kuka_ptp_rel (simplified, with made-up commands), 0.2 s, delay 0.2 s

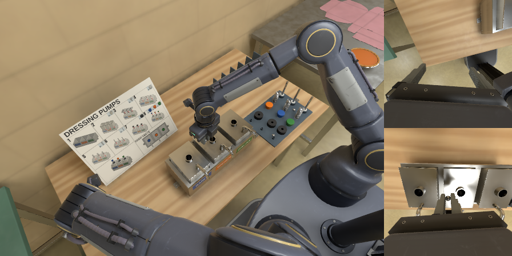R joints -22 57 18 83 -37 59 52, 467 65 194, 0 -1 -100, 11 -99 1, 12. L joints 9 9 -25 101 -14 60 -47, 359 448 303, 0 0 -100, -35 -94 0, 110. Torso joints 587. Base. Camera 157 346 906, 45 -32 -83, -64 -76 -5

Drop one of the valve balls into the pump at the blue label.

R: PTP_REL {A1 -2.69, A2 3.66, A3 -0.44, A4 -4.67, A5 0.55, A6 1.11, A7 1.95}
R: GRIP(0.0)
L: PTP_REL {A1 -0.05, A2 -0.01, A3 0.02, A4 0.01, A5 -0.04, A6 0.01, A7 0.09}
